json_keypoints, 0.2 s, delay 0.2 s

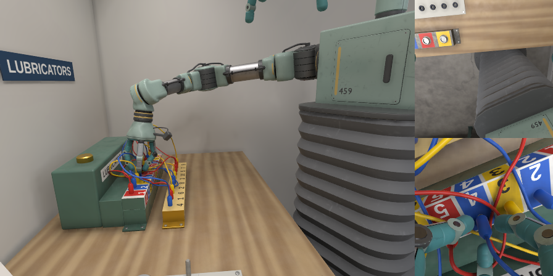R 588 -405 119, 19 5 -98, 95 25 19, 27, tips 0 -20 147, 18 10 147, -20 13 147. L 382 -22 519, 0 0 -100, 0 -100 0, 142, tips 0 82 147, 71 -41 147, -71 -41 147. Base. Camera 736 344 384, -46 -86 -23, -88 48 -3
{"right": {"points": [565.9, -410.7, 237.0, 565.7, -410.7, 114.6, 610.7, -398.7, 123.8], "thumb": [0.0, -20.3, 147.0], "index": [18.1, 10.5, 146.9], "middle": [-20.1, 13.1, 147.2]}, "left": {"points": [382.7, -22.1, 638.5, 382.4, -103.0, 518.4, 382.4, 59.1, 518.6], "thumb": [0.0, 82.0, 146.6], "index": [71.1, -41.0, 146.5], "middle": [-71.1, -41.0, 146.5]}, "base": [0.0, 0.0, 0.000]}

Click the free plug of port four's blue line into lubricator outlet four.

{"right": {"points": [590.1, -402.7, 247.2, 568.9, -409.5, 127.2, 611.9, -398.1, 127.2], "thumb": [0.0, -20.8, 146.8], "index": [17.3, 10.7, 146.7], "middle": [-17.7, 9.9, 147.2]}, "left": {"points": [383.5, -21.9, 638.3, 383.2, -102.9, 518.3, 383.1, 59.2, 518.4]}, "base": [0.1, 0.0, 0.000]}
